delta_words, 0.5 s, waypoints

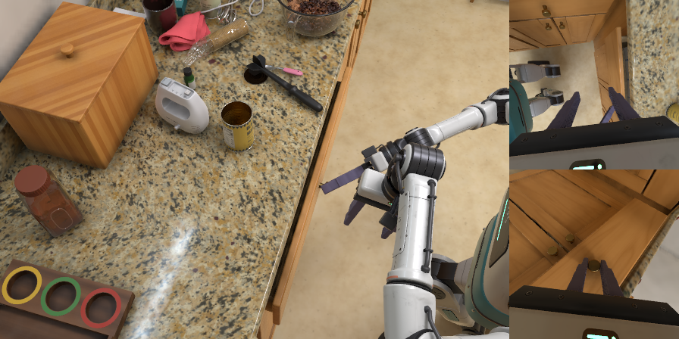R 149 1157 658, -88 38 -28, -18 -82 -54, 30. L 197 944 448, -17 98 6, -93 -18 31, 70. Base. Camera 1946, -3 85 53, 100 4 0

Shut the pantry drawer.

R left 38 up 1 away 13 tipaway 1 cw 5 tipleft 3 close 9 L right 0 tipaway 0 B500500500
